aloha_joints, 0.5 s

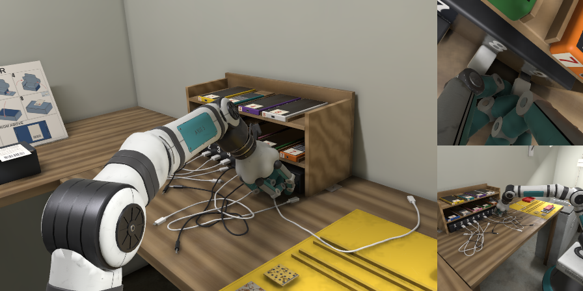R joints -39 20 74 -27 61 146, 649 343 10, 58 -4 -81, -14 -99 -5, 10, tips 0 -9 141, -22 6 89, 9 13 146, 14 1 113, 7 -6 116. Torso joints 221. Base. Camera 103 -381 459, 45 83 -34, 87 -50 -7
[-0.673, 0.353, 1.286, -0.468, 1.062, 2.541, 0.06, 0.000, -0.009, 0.141, -0.022, 0.006, 0.089, 0.009, 0.013, 0.146, 0.014, 0.001, 0.113, 0.007, -0.006, 0.116, 0.221, 0.000, 0.000, 0.000]

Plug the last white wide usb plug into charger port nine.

[-0.677, 0.360, 1.277, -0.474, 1.070, 2.540, 0.06, 0.000, -0.004, 0.134, -0.020, 0.007, 0.093, 0.009, 0.014, 0.147, 0.010, -0.012, 0.099, 0.014, 0.005, 0.101, 0.221, 0.000, 0.000, 0.000]
